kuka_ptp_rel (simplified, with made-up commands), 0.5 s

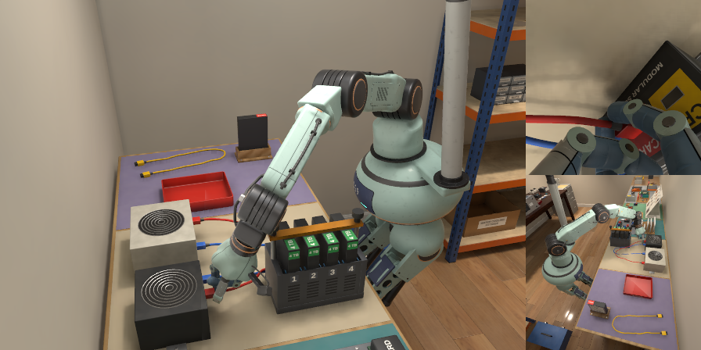R joints -44 58 52 -34 59 59, 552 423 51, 36 -18 -91, 93 6 36, 16, tips 0 28 103, 8 -2 144, -10 -3 147. Torso joints 239. Base. Camera 603 1166 757, -18 -85 -49, -98 21 -2

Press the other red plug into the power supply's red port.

PTP_REL {A1 -0.10, A2 -0.19, A3 0.40, A4 -0.10, A5 -0.11, A6 0.23}
GRIP(28.9)
SET_index({index_x 6.9, index_y 3.5, index_z 0.6})
SET_middle({middle_x 0.9, middle_y -0.2, middle_z -0.3})
